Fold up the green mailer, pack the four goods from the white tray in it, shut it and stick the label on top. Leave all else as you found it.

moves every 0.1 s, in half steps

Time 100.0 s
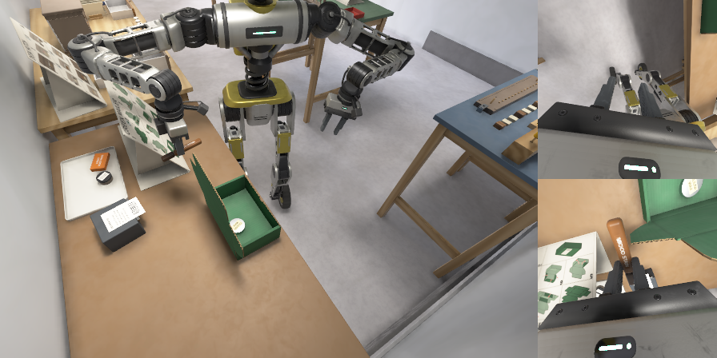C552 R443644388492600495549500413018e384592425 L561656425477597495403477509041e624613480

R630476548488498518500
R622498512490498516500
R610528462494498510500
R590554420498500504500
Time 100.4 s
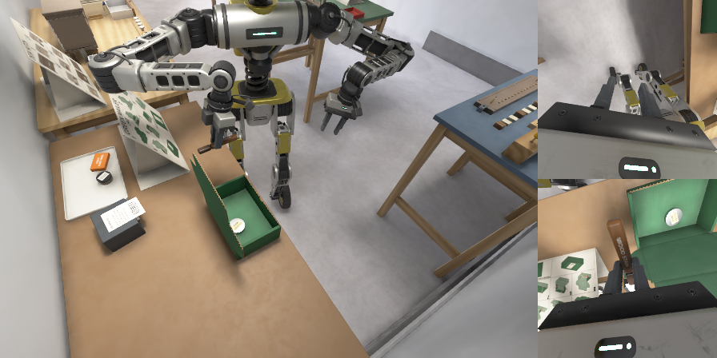C552 R469643389480597488551500414018e408593403 L561656425477597494403477509041e624613480

R568568394498500502500
R554576382
R550578380
R548574384498500500500
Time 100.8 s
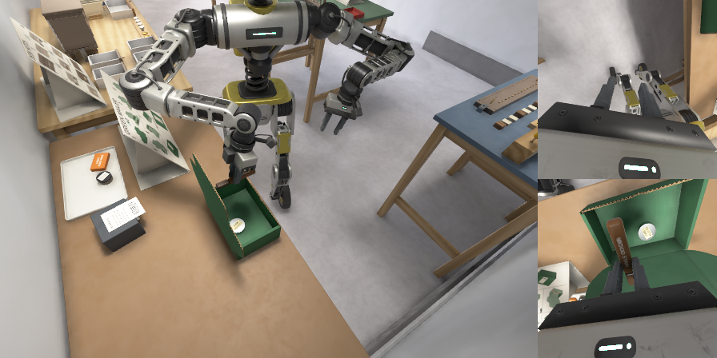C552 R482658366479597488551501414018e426599396 L561656425477597494403477509041e624613480

R544570390
R540564400496498500500
R532554412496498500500
R524542432
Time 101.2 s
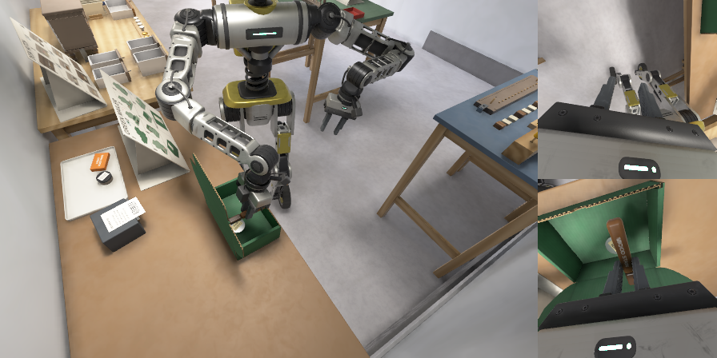C552 R491672345478597488551501414018e447605394 L561656425477597494403477509041e624613480

R510522462
hold
hold
hold
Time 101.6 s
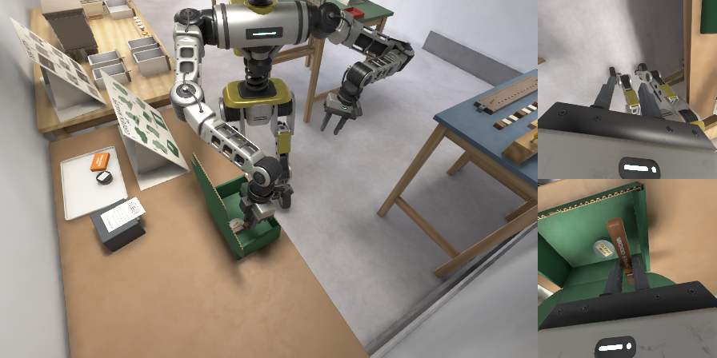C552 R493674340478597487551500414018e452606395 L561656425477597494403477509041e624613480

hold
R496544500
R496586502
R498600502
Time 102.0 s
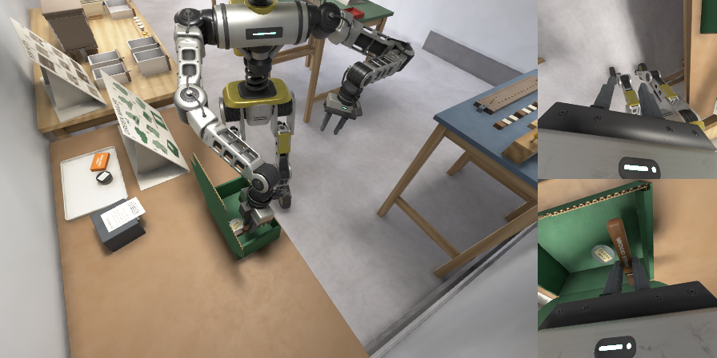C552 R492681341478597487551500414018e455611396 L561656425477597494403477509041e624613480

R500586500
R500566500
R500544500500500500510
R500520500500500500509
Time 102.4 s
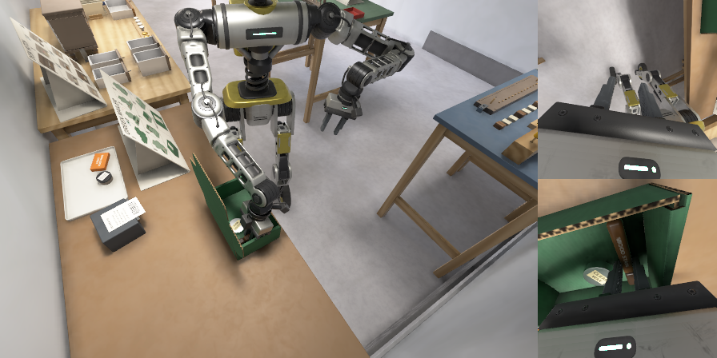C552 R492698341478597487551500414028e463618401 L561656425477597494403477509041e624613480

R500506500
hold
hold
hold
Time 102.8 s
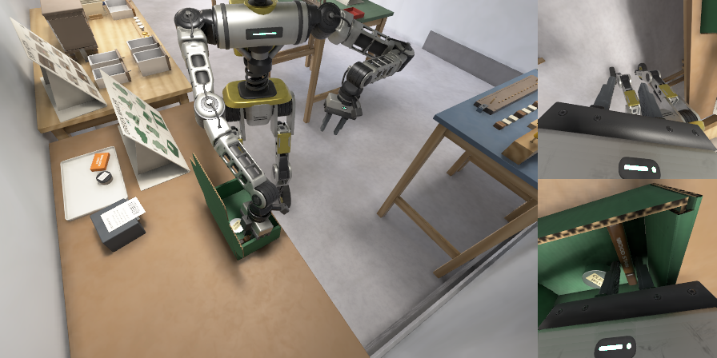C552 R492699341478597487551500414027e464618401 L561656425477597494403477509041e624613480

R500456500
R500410502
R494382510
R488378524500502500500
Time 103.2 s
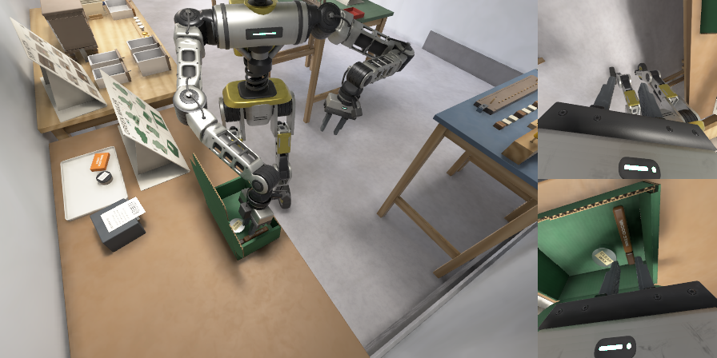C552 R491680342478597486551499414027e453610396 L561656425477597494403477509041e624613480

R476394546500504500500
R464422570500504502500
R454436588500506502500
R448432602500506502500
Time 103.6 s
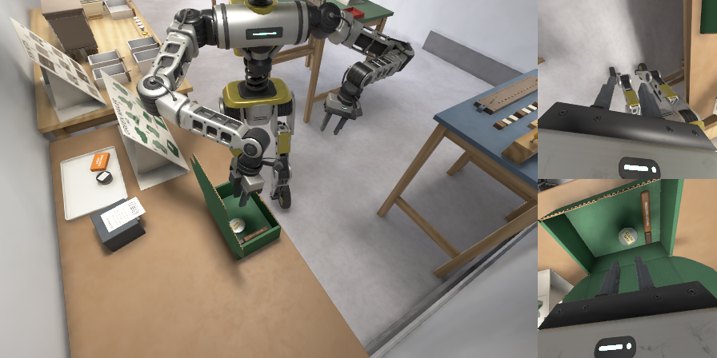C552 R484663358477596486548498413027e433601394 L561656425477597495403477509041e624613480

R444424612500508502503
R442420616500508502500
R440420616500508502500e428446522
R436422614502508502500e432430526 Le500498500
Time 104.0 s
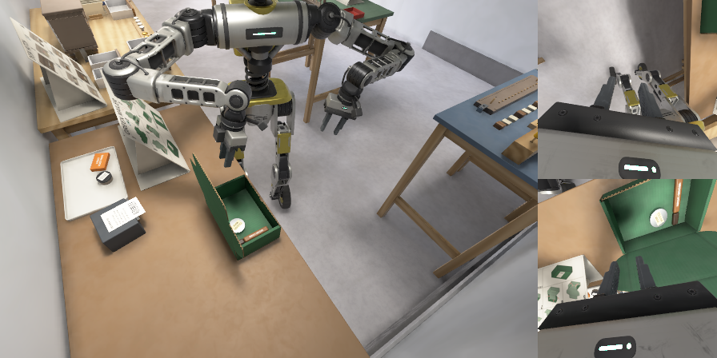C552 R472646382476596485544497410030e415593399 L561656425477597495403477509041e624613480

R424430602502512502503e430426538
R396458558502524500500e406454560
R372486508502536496504
R362508469502540494500
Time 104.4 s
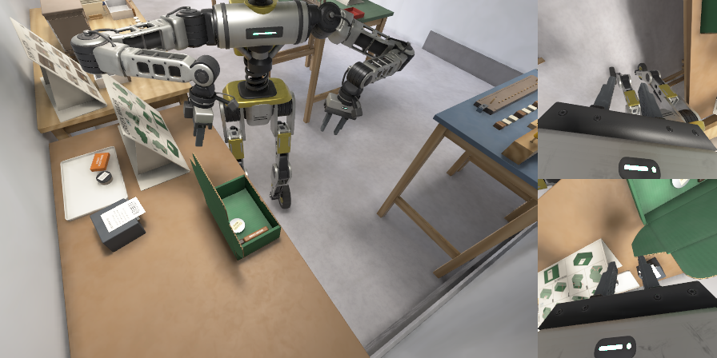C552 R449639391476597490526497403037e395583412 L561656425477597494403477509041e624613480

R362518451500540494504
R362524445498542496500
R362524443498542496504
R362522441500540494500
